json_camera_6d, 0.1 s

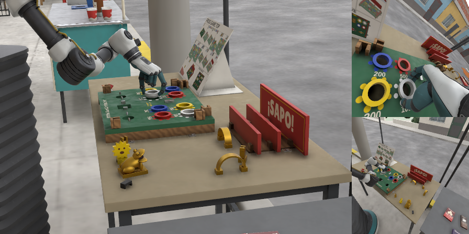R -88 -97 1994, 4 95 31, 94 6 -32, 51, tips 15 13 124, 24 79 125, 6 79 125, -10 42 56, -22 42 51. Base. Camera 600, -4 -95 -31
{"arm": {"position": [-0.088, -0.097, 1.994], "rotation": [0.326, -0.306, 0.894, 0.944, 0.061, -0.324], "gripper": 0.051, "thumb": [0.015, 0.013, 0.124], "index": [0.024, 0.079, 0.125], "middle": [0.006, 0.079, 0.125], "ring": [-0.010, 0.042, 0.056], "little": [-0.022, 0.042, 0.051]}, "base": [0.000, 0.000, 0.000]}

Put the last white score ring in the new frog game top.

{"arm": {"position": [-0.089, -0.088, 1.997], "rotation": [0.326, -0.307, 0.894, 0.944, 0.061, -0.323], "gripper": 0.037, "thumb": [0.015, 0.024, 0.123], "index": [0.023, 0.073, 0.125], "middle": [0.006, 0.073, 0.124], "ring": [-0.011, 0.042, 0.056], "little": [-0.021, 0.041, 0.051]}, "base": [0.000, 0.000, 0.000]}
